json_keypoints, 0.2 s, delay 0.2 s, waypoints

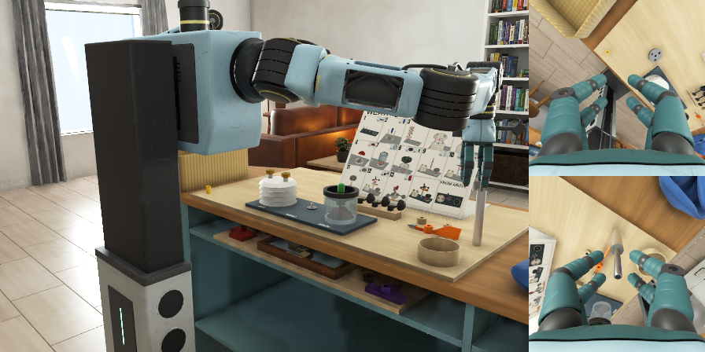R 502 -409 1031, 0 0 -100, -86 -51 0, 33, tips 19 -25 131, 19 24 131, -19 24 131, -19 -24 131. L 369 354 1190, 0 0 -100, 73 -68 0, 27, tips 19 22 131, 19 -21 131, -19 -22 131, -19 22 131. Base. Camera -542 -847 1292, 66 71 -23, 73 -68 -2
{"right": {"points": [501.9, -409.2, 1151.1, 524.3, -395.9, 1031.0, 478.7, -422.6, 1031.2], "thumb": [18.6, -24.6, 130.6], "index": [18.6, 24.5, 131.1], "middle": [-18.6, 24.0, 130.5], "ring": [-18.6, -24.5, 130.9]}, "left": {"points": [368.8, 354.6, 1310.3, 386.5, 338.4, 1190.3, 351.9, 370.4, 1190.2], "thumb": [18.6, 21.9, 131.3], "index": [18.6, -21.5, 131.3], "middle": [-18.6, -22.0, 131.3], "ring": [-18.6, 22.0, 131.3]}, "base": [0.0, 0.0, 0.000]}

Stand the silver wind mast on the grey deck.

{"right": {"points": [502.0, -409.1, 1119.1, 524.5, -395.5, 999.0, 478.5, -423.0, 999.2], "thumb": [18.6, -25.2, 130.6], "index": [18.6, 25.3, 131.1], "middle": [-18.6, 23.4, 130.6], "ring": [-18.6, -24.8, 131.7]}, "left": {"points": [368.8, 355.5, 1310.0, 386.8, 339.1, 1190.1, 351.8, 371.5, 1189.9], "thumb": [17.8, 22.7, 130.8], "index": [18.6, -21.8, 131.4], "middle": [-18.6, -22.4, 131.4], "ring": [-18.6, 22.4, 131.4]}, "base": [0.2, 0.4, -0.001]}
